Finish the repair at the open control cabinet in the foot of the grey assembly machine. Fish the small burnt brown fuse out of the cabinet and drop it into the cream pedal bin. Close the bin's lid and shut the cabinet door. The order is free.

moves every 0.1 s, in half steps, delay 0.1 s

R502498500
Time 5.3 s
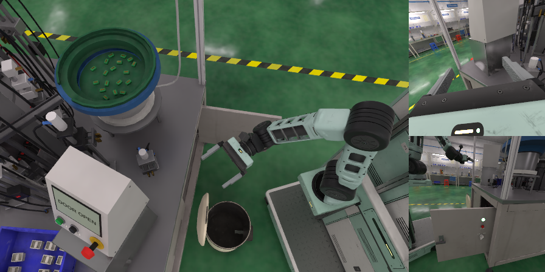C565 R501728329419507442442496581110e601660338

R502502502502502498500
R502510508503504493500
R504524520505510487500
R505538532510514479500
R507550541511520473500
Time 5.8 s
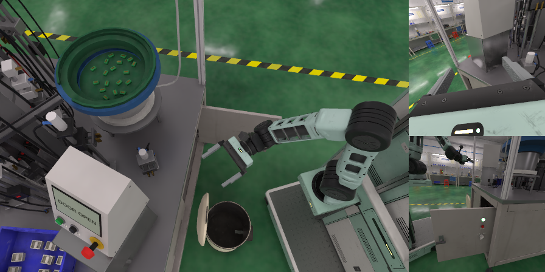C565 R501731332417514446445497584110e601660338

R506556546512522469500
R509560549511524465500
R509562551511526465500
R512562553509526465500
R513562552507526468500
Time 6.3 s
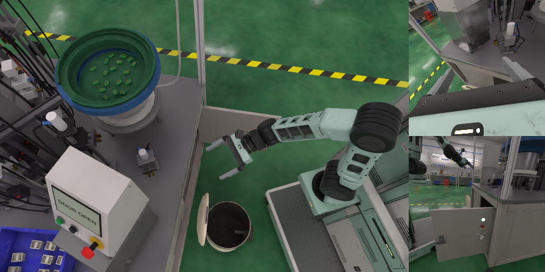C565 R503746344416541465463502593110e604660337

R514562554507528468500
R514566556505528468500
R517566560505528468500
R520568561503530469500
R520568561503530469500
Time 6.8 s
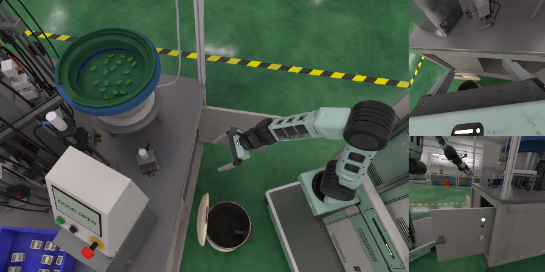C565 R506761356423562484484505599110e601660339

R520570563501532469500
R523572569502532471500
R526576574502534473500
R531576577503532475500
R531574575504532479500
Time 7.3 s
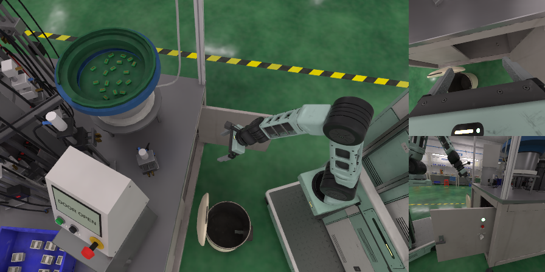C565 R511781375442581506515503599110e590664344

R528558561505526485500
R521536540506518489500
R513514520503510493500
R506504507
hold
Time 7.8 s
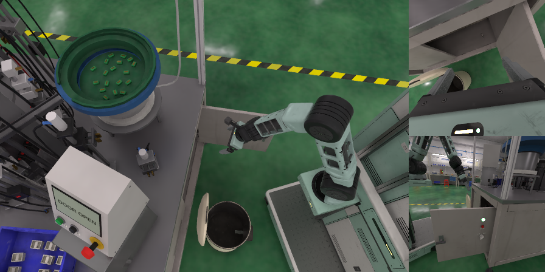C565 R516792387453587517532498595110e580669348

hold
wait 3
R502496498
hold
R502496500
hold
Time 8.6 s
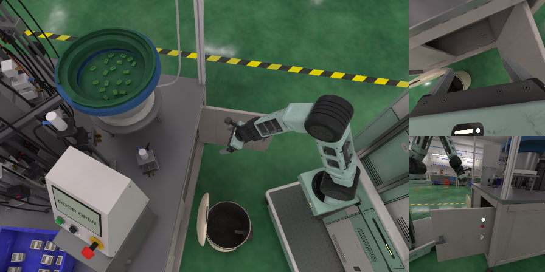C565 R516792386453587517532498595110e580668348

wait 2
R500500498
R500506498e500508502
R502512500e502514502
R502520500e502522502
R502528500e502530500
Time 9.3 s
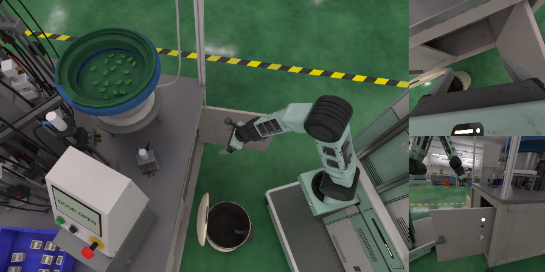C565 R516793387454587517532498595110e580670349

R502536498e502538500
R502542498e500544498
R502548500e493548497
R502556500e485552495
R502552500e489550496
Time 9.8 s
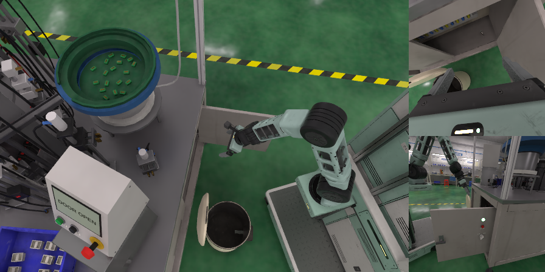C565 R516803387454587517531498595110e580679348

R500546498e498546498
R502544498e500546500
R502544500e500546500
R502544500e498546498
R500542500e502544500
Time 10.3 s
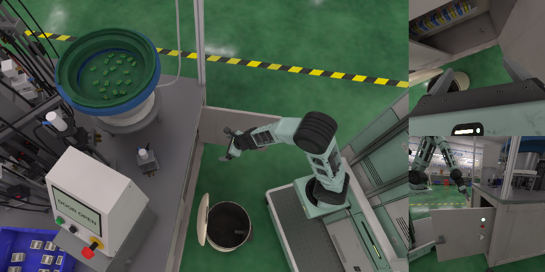C565 R516814387453587517532498595110e578691348

R500542498e502546500
R502544500e500546500
R502544500e500546500
R502546500e498546500
R502544500e500546500
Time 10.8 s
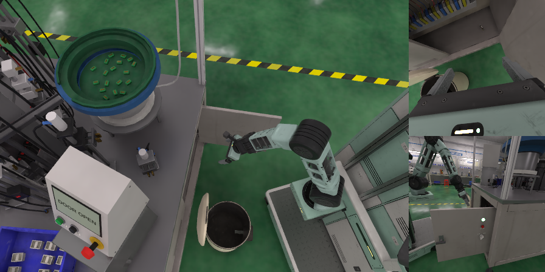C565 R516827387454587517532498595110e578703348

R502542498e502544502
R502540498e504542501
R500544500e498546500
R500544500e498546498
R500542500e500546500
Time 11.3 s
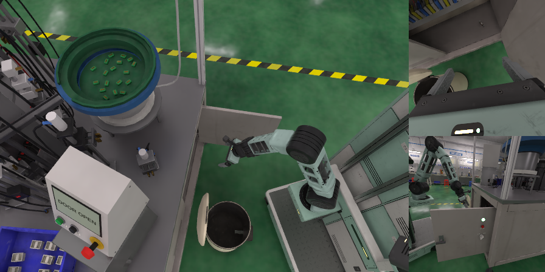C565 R516838387454587517532498595110e578714348

R502540500e504542501
R502544500e500544500
R502544498e500544500
R502544498e498546498
R502540500e502544500
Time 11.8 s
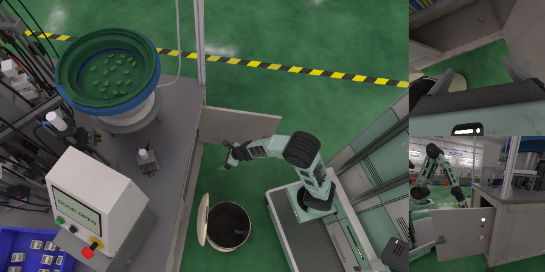C565 R516849387454587517532498595110e578725348

R500542500e500544500
R500542500e500544500
R500544500e500546500
R502544500e500546500
R502542500e502544500
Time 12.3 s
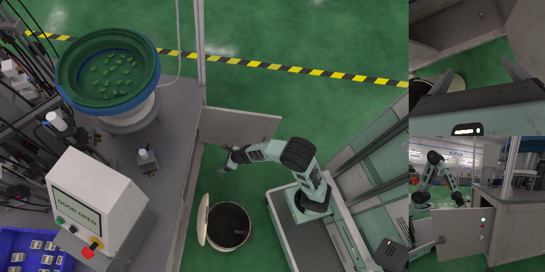C565 R516860387454587517532498595110e578737348

R502542500e502544500
R500544498e502546500
R500546498e500548500
R500546500e500548500
R502542500e504546501
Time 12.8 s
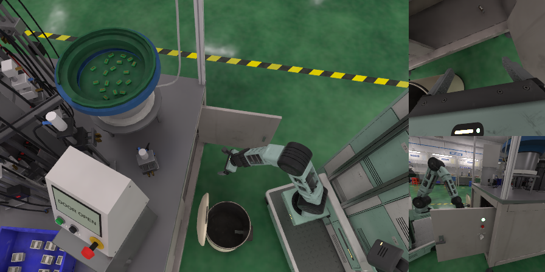C565 R516872386454587517532498595110e578748348

R502538500e511542504
R500530500e515538505
R500522500e511528504
R500514500e504518501
Re500508500
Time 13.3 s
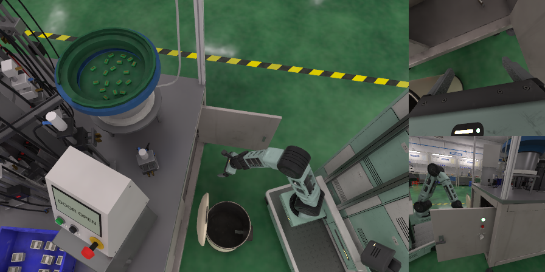C565 R516881387454587517531498595110e580758349

hold
hold
R491504506500500500496
R476510513500500500484
R457518526
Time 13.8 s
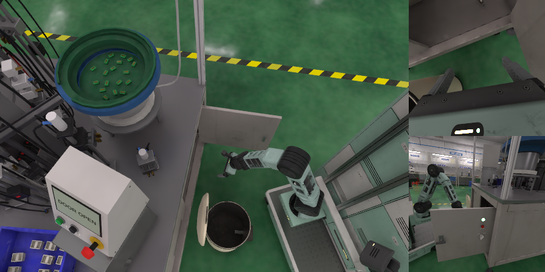C565 R516882387453587517532498595110e580759349

R438526536500498502469
R422532546501496504500
R413538552501494504485e449556566
R409540553499494504500e452562572
R408540555499494506486
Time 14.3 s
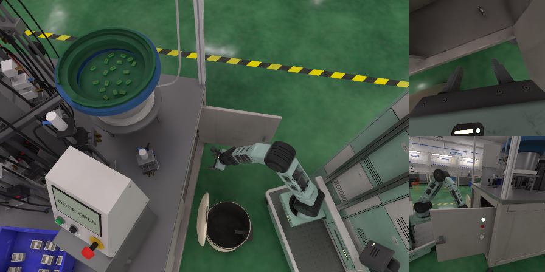C565 R500889396452586516529499596064e569769360

R405538553499494506500
R407538553501494504500
R409540553501494504500
R409544553501494504500
R409546553501494504500
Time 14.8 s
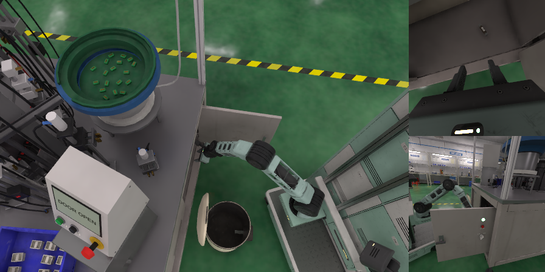C565 R480899408449585513525500597050e552787366

R411546550501492504500
R413550552501492506500
R417552549502492510500
R427552542503492514500
R440548536503492516500
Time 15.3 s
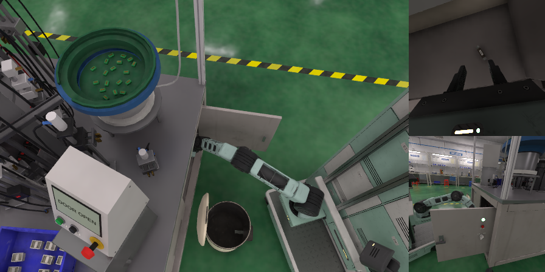C565 R456913422445583509518501598050e539813371

R457536526505492515500
R471524517505494511500
R486510509
R495502503501498504500
hold
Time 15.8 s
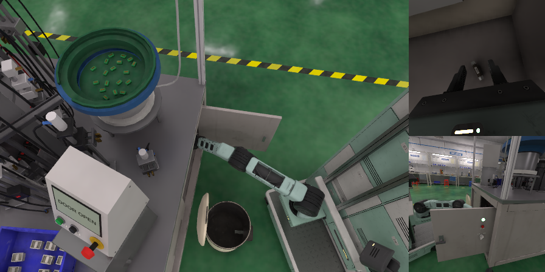C565 R446922428437577508513500599050e538830378

hold
hold
R500504498
R498512498
R498522498500502500500
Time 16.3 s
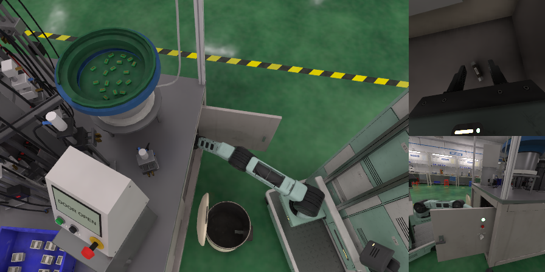C565 R445923428436577508512500599050e538830378

R498524498
R497522497
R497516497
hold
hold
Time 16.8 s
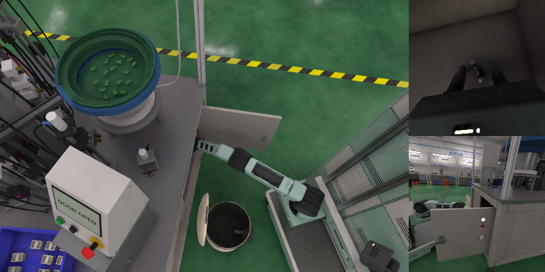C565 R445929427436577509513500599050e537836378

hold
R500498500500500500460
R500498500500500500460
R500498500500500500460
hold
R500498500500500500473
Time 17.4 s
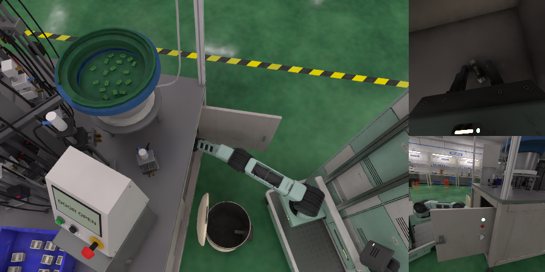C565 R445929427437577508513500599042e537836379

hold
hold
hold
hold
hold
R502490498
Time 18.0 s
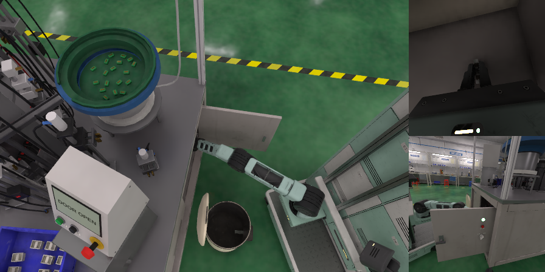C565 R445929427437577508513500599012e537836379

R505480497
R517466492
R535460482
R544462476
R538474477
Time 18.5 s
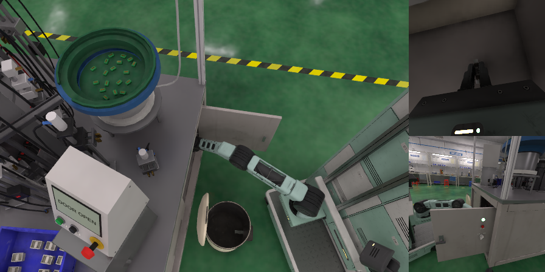C565 R449923425436577508513500599012e539828379

R525486484
hold
R503496497
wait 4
R500496502
hold
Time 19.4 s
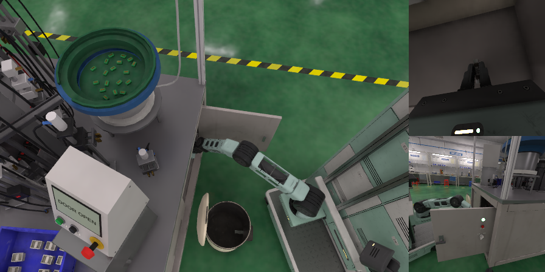C565 R453921422437577508513500599012e543819381

hold
hold
R510490488500498500500
R519482473500496498500
R532466452501492494500
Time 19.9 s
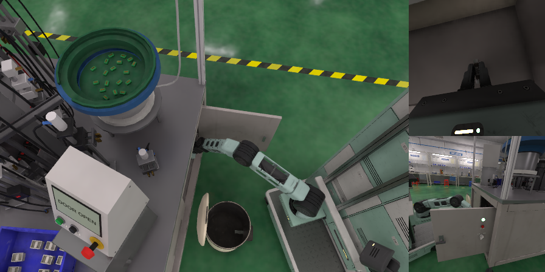C565 R454920421437577508512500599012e543818381

R542456431500488492500
R553444417500484492500
R558440411500482492500
R560438409500480492500
R562436409500480492500
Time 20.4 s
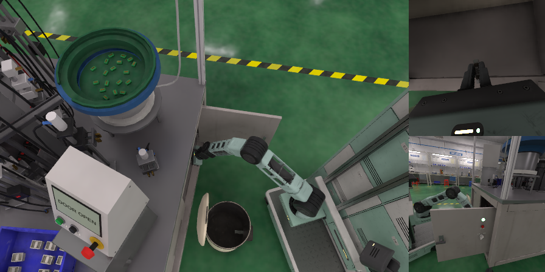C565 R466909403441581501500499600012e550799378

R562436407501480494500
R563436406501480494500
R564438408501478496500
R563436406501478496500
R563440406502476498500
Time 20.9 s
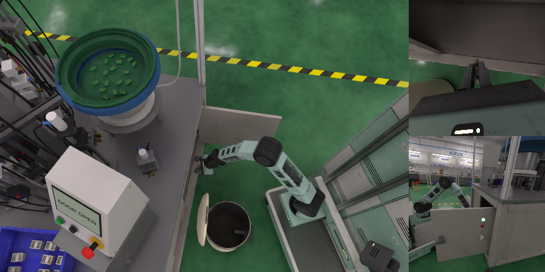C565 R481893381445583492483498599012e561779368

R563442406500476500500
R567446405500474500500
R567450405500474500500
R568456399500472502500
R570462399500472502500
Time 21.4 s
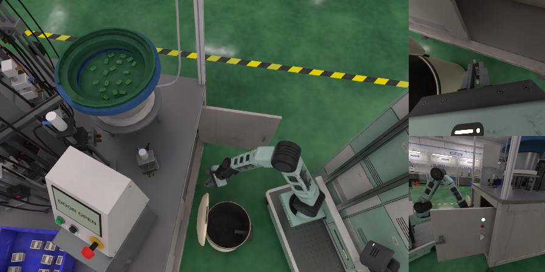C565 R495881360448584483465497594012e575764356

R572470396498470502500
R571480394498466502500
R571496392498464502500
R569510393498462500500
R563530394498462498500
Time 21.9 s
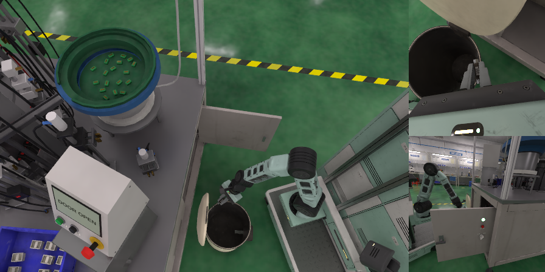C565 R514876332453583468439496579012e588756347

R556546400498462498500
R544558413497464497500
R534562429499468496500
R519554449501476496500
R512538469502484498540
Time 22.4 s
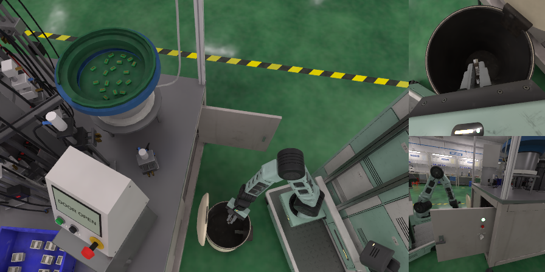C565 R526888310467583455418499557012e578760347

R505520485500492498540
R501506496500498500540
R500500500500500500540
R500498500500500500540
R500498500500500500519
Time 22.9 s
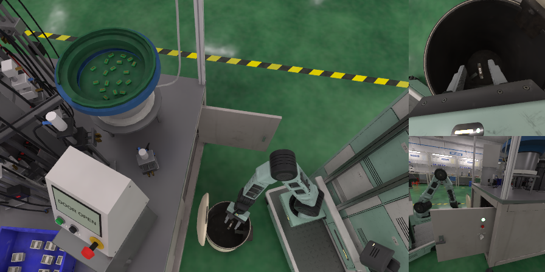C565 R527892307470583454415500553052e571763347

hold
hold
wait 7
R500500498
hold
hold
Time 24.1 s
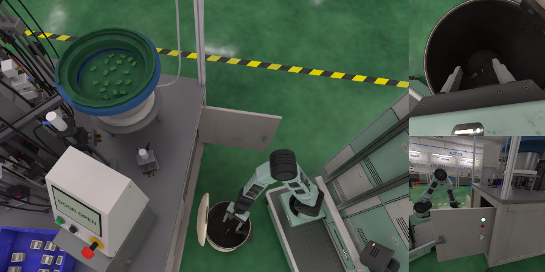C565 R527892307470583454415500553069e571764348

hold
R502496500
R502490500e500492498
R500482500e500482498
R500474500e498474498
R500466500e498468498
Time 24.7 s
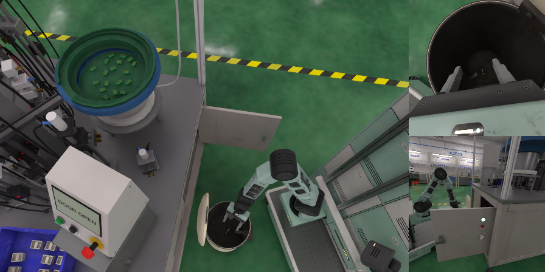C565 R527890307470583454415500553069e571762347

R500458500e500458500
R500450500e504452499
R500442500e510448500
R502442500e512448499
R502448500e506452501
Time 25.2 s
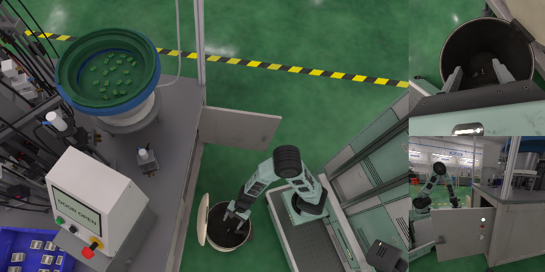C565 R527880307470583454415500553069e572751347

R502454500e500456500
R500456500e498456500
R500456500e496458501
R500454500e498456500
R500452500e500454500
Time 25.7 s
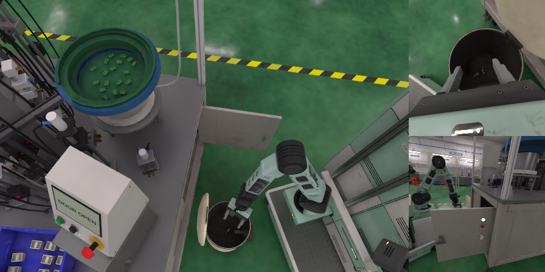C565 R527867307470583454415500553069e573740347

R500454500e500454500
R502452500e502456500
R502454500e500456500
R502454500e498456500
R500454498e498454500
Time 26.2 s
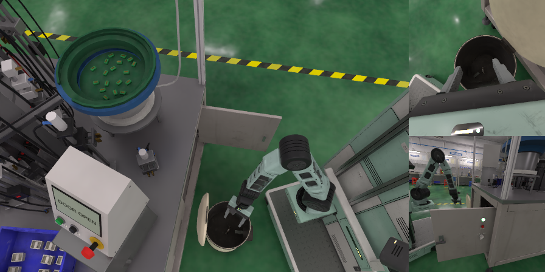C565 R527857307470583454415500553069e573729347

R500454498e498454500
R500452500e502454500
R502454500e502456500
R502454500e500456500
R502454500e498456500
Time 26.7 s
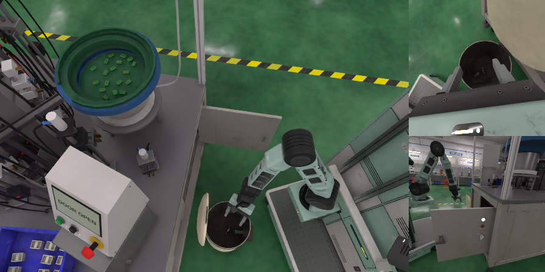C565 R527844307470583454415500553069e573717347

R500452500e498454500
R500452500e498454500
R500450500e500452500
R502454500e498454500
R502454500e498456500
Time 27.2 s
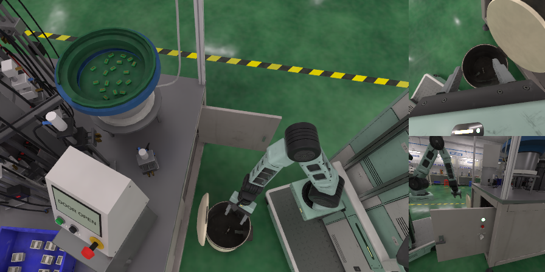C565 R526833307470584454415500553069e573706347

R502452500e500454500
R500452500e500454500
R500452498e500454500
R502454498e498456500
R502458500e494458499
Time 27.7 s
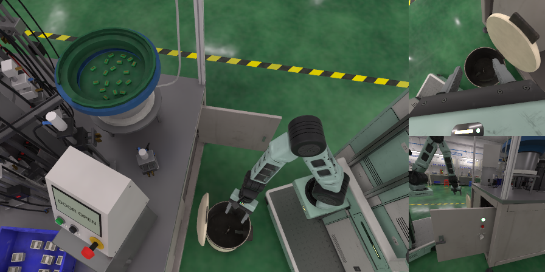C565 R526821307470583454415500553069e573694347

R502466500e486462501
R500474500e490472500
R500484500e496484501
Re502494500
R502496500
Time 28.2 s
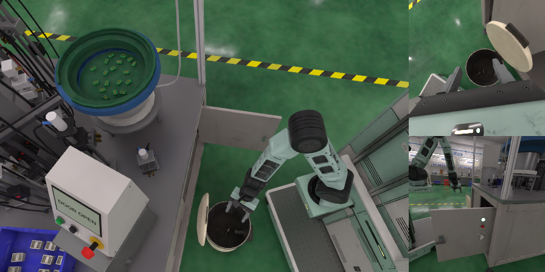C565 R526815307470583454415500553069e571686347

R502496500
hold
hold
hold
R493496497503498503500
R480492494504494507500
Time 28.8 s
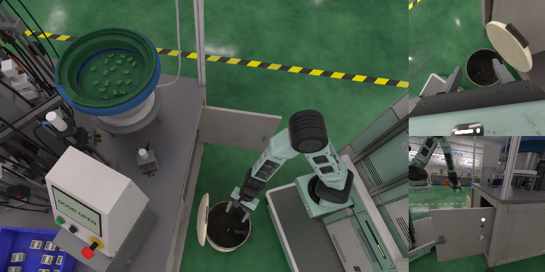C565 R526815307470584454415499553069e571686347

R457488491506488511500
R437486491510484516500
R420490497511480522500
R413496505509478525500
R421504511507476523500
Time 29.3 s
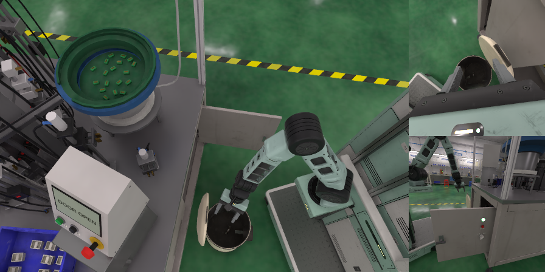C565 R512813306465582455410485542069e569687346

R435510512507478521500
R448512513505480521500
R459510511502482520500
R471508508501486514500
R481506506502490510500
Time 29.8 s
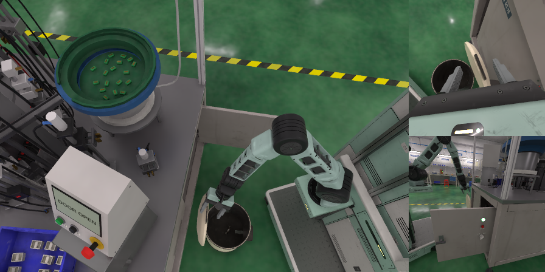C565 R498816309460578452409467524069e560694348

hold
R498498500
hold
hold
R502510500
R502524500
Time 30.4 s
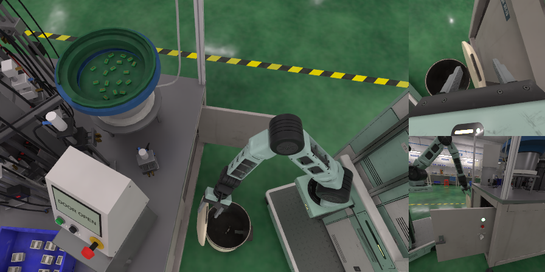C565 R496817309459577451409464521069e558696349

R508540498498498502500
R520542498497496505500
R546534494495494507500
R570520493494492511500
R588522491493490516500
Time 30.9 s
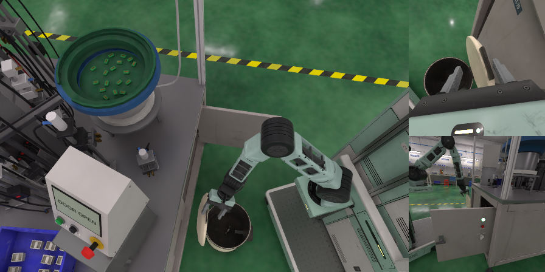C565 R500825309458575448409463520069e553701349

R599534493492490518500
R599548493492488518500e452564525
R596558491492486518500e440590536
R590572491491486516500e431618542
R583584488493486514500e431644542
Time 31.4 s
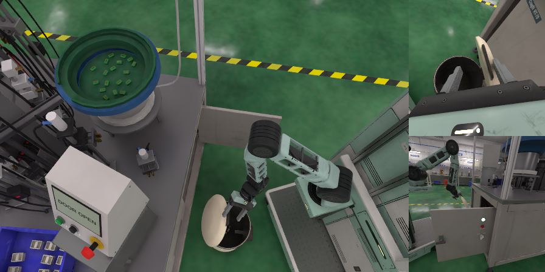C565 R525835307452562438416448514070e544712353

R574590490493486514500
R565598490495484513500
R561602489495484513500
R561596491495484515500
R552594495496488511500
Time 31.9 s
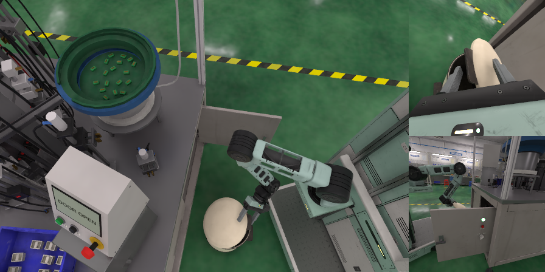C565 R542858305452552429423437507069e531750362

R540590495497494507500
R524576497
R514558499
R506536501
R504522499
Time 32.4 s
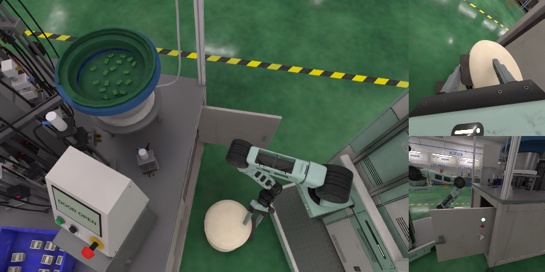C565 R550877305452548426425434505070e531779365

R502512500
R500508500500498500500
R500508500
R500506500
R500506500
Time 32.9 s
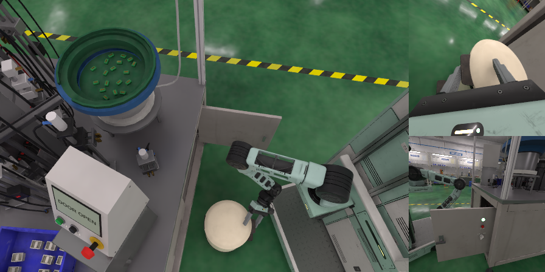C565 R550881305453548426425434505070e532782365

R500504500
R500504500
hold
hold
hold
R514492499
